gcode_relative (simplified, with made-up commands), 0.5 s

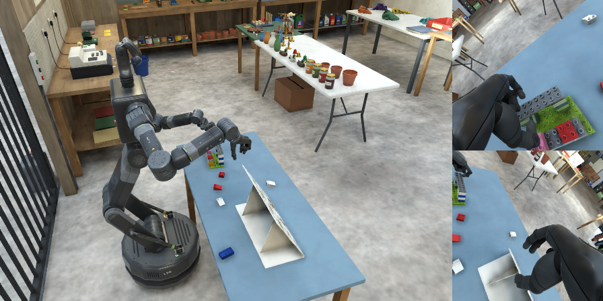R 420 -420 367, 0 0 -100, 82 58 0, 48, tips 14 15 124, 24 78 125, 6 78 125, -10 40 66, -22 39 60. L 444 65 119, -2 -9 -100, -99 10 1, 27, tips 15 -18 107, 16 -76 108, 6 -43 72, -10 -40 64, -22 -40 57. Base. Camera -13 -1640 1260, 24 79 -56, 95 -31 -3

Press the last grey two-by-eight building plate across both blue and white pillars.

T1 G91 G1 X0.0 Y0.0 Z0.0 A0.0 B0.0 C0.0 S48.1
T2 G91 G1 X-6.5 Y3.9 Z0.7 A4.0 B-0.9 C-0.4 S27.6
T2 M100 (thumb) 1.3 -0.4 0.0
T2 M100 (ring) 0.1 0.2 0.9
T2 M100 (little) -0.2 0.2 2.5
